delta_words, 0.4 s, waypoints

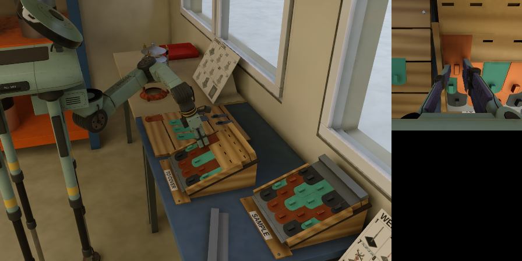R 22 844 1366, 33 94 10, 29 0 -96, 26. Base. Camera 942, 0 50 86, 100 0 0

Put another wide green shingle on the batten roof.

R left 4 up 10 near 2 open 1 B500500500
